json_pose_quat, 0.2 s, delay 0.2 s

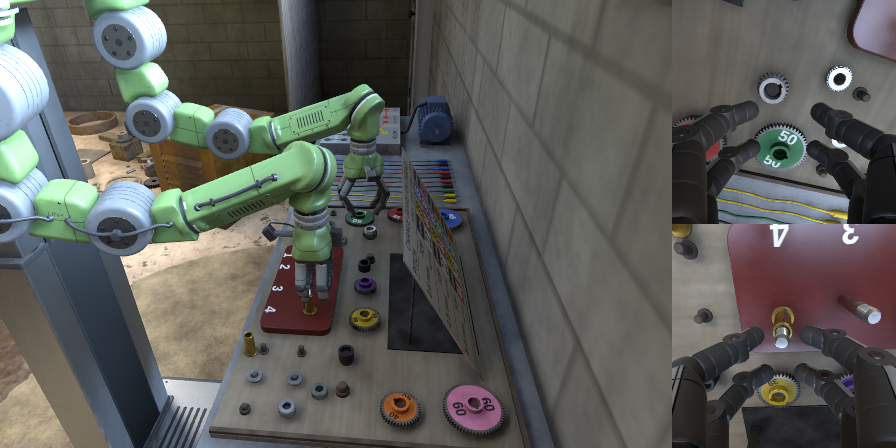R 491 -91 87, 0 0 -100, 1 100 0, 27, tips 18 -23 147, 18 20 147, -18 16 147, -18 -17 146. L 560 222 88, 0 0 -100, -97 -26 0, 41, tips 18 29 146, 18 -28 147, -18 -28 147, -18 28 147. Base. Camera 625 -765 656, -11 84 -53, 99 11 -4
{"right": {"position": [0.491, -0.091, 0.087], "rotation": [0.001, 0.004, 1.000, 0.000], "gripper": 0.027, "thumb": [0.018, -0.023, 0.147], "index": [0.018, 0.020, 0.147], "middle": [-0.018, 0.016, 0.147], "ring": [-0.018, -0.017, 0.146]}, "left": {"position": [0.560, 0.222, 0.088], "rotation": [0.002, 0.793, -0.609, -0.001], "gripper": 0.041, "thumb": [0.018, 0.029, 0.146], "index": [0.018, -0.028, 0.147], "middle": [-0.018, -0.028, 0.147], "ring": [-0.018, 0.028, 0.147]}, "base": [0.000, 0.000, 0.000]}

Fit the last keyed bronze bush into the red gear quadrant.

{"right": {"position": [0.463, -0.120, 0.114], "rotation": [0.002, 0.078, 0.997, 0.000], "gripper": 0.031, "thumb": [0.018, -0.024, 0.147], "index": [0.018, 0.023, 0.147], "middle": [-0.018, 0.023, 0.146], "ring": [-0.018, -0.023, 0.146]}, "left": {"gripper": 0.042, "index": [0.018, -0.029, 0.147]}}
